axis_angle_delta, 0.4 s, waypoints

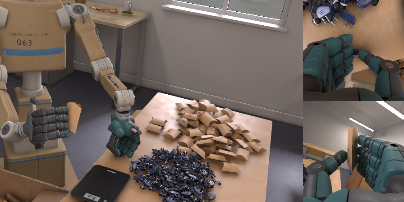R 829 -12 298, 66 61 45, 48 -79 37, 22, tips 0 -28 181, 43 20 184, 14 20 184, -14 20 184, -43 20 184. L 673 283 29, -2 6 -100, 33 -94 -6, 12, tips 0 26 180, 43 -12 183, 14 -12 183, -14 -12 183, -43 -12 183. Camera 1932 -291 948, -79 44 -43, 43 90 12

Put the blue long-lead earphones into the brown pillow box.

right position: 0.0 -0.1 0.0; gripper: 0.7; thumb: 0.0 0.7 -0.2; index: 0.0 -0.3 -0.1; middle: 0.0 -0.3 -0.1; ring: 0.0 -0.3 -0.1; little: 0.0 -0.3 -0.1
left position: 0.5 -2.5 0.0; rotation: -0.04 -0.02 -1.00 5.7; gripper: 1.0; thumb: 0.0 -0.1 0.0; index: 0.0 0.1 0.0; middle: 0.0 0.1 0.0; ring: 0.0 0.1 0.0; little: 0.0 0.1 0.0
